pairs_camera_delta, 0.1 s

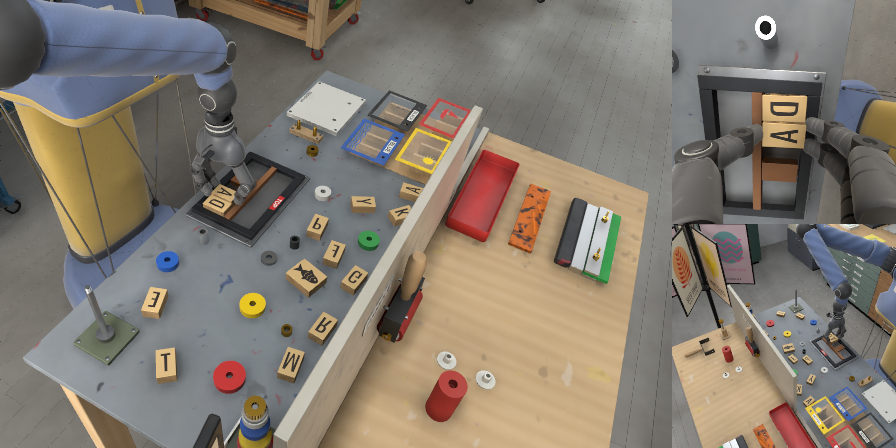R -256 -76 1254, -9 68 73, -88 -39 26, 51, tips 0 -37 176, 15 36 178, -15 36 178. Base. Camera 938, 11 -67 -73

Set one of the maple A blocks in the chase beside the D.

position x=+0 y=+0 z=+0 rotation rx=-0.1 ry=+0.0 rz=+0.0 grip=-14 thumb thumb_x=+0 thumb_y=-1 thumb_z=+0 index index_x=+0 index_y=-1 index_z=+0 middle middle_x=+0 middle_y=-1 middle_z=+0 | base forward=+0 left=+0 turn_left=+0.0
